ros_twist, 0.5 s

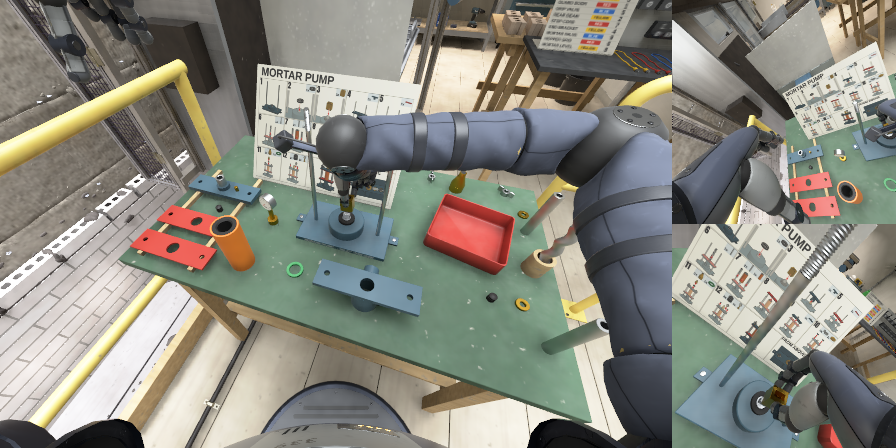R 526 -27 878, 0 0 -100, 95 -31 0, 17, tips 15 29 124, 24 61 126, 6 62 125, -10 43 56, -22 42 51. L 448 242 1175, 0 0 -100, -100 0 0, 96, tips 15 12 123, 21 -106 124, 4 -106 125, -13 -107 122, -28 -104 102. Base. Camera 128 0 1263, 64 0 -77, 0 -100 0

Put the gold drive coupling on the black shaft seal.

right_twist: {linear: {x: -0.001, y: 0.001, z: -0.015}, angular: {x: 0.00, y: 0.00, z: -0.02}}
right_gripper: {position: 0.002}
right_thumb: {thumb_x: 0.000, thumb_y: 0.000, thumb_z: 0.000}
right_index: {index_x: -0.001, index_y: -0.002, index_z: -0.001}
right_middle: {middle_x: 0.000, middle_y: 0.000, middle_z: 0.000}
right_ring: {ring_x: 0.000, ring_y: 0.000, ring_z: 0.000}
right_little: {little_x: 0.000, little_y: 0.000, little_z: 0.000}
left_twist: {linear: {x: 0.000, y: 0.000, z: 0.000}, angular: {x: 0.00, y: 0.00, z: 0.00}}
left_gripper: {position: 0.096}
left_thumb: {thumb_x: 0.000, thumb_y: 0.000, thumb_z: 0.000}
left_index: {index_x: 0.000, index_y: 0.000, index_z: 0.000}
left_middle: {middle_x: 0.000, middle_y: 0.000, middle_z: 0.000}
left_ring: {ring_x: 0.000, ring_y: 0.000, ring_z: 0.000}
left_little: {little_x: 0.000, little_y: 0.000, little_z: 0.000}
cmd_vel: {linear: {x: 0.000, y: 0.000}, angular: {z: 0.000}}
